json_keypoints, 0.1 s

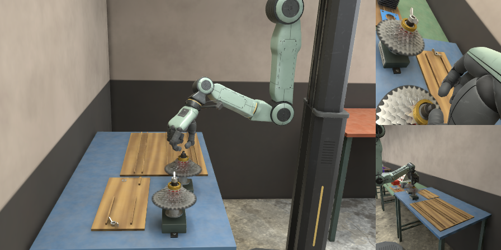R 436 190 179, 2 3 -100, 60 80 4, 12, tips 22 34 129, 23 78 130, 8 53 87, -13 48 78. Base. Camera 298 1452 678, 9 -95 -30, -99 -10 2
{"arm": {"points": [433.4, 186.2, 298.5, 426.4, 177.0, 178.0, 445.7, 202.9, 179.2], "thumb": [22.3, 34.0, 128.8], "index": [23.3, 78.2, 130.3], "middle": [8.0, 52.6, 87.4], "ring": [-13.4, 48.4, 78.4]}, "base": [0.0, 0.0, 0.000]}

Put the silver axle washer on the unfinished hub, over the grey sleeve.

{"arm": {"points": [444.2, 187.9, 317.5, 435.2, 175.6, 197.4, 454.3, 201.3, 197.6], "thumb": [22.4, 34.2, 128.8], "index": [23.4, 78.2, 130.2], "middle": [8.0, 52.2, 89.7], "ring": [-13.4, 48.2, 79.7]}}
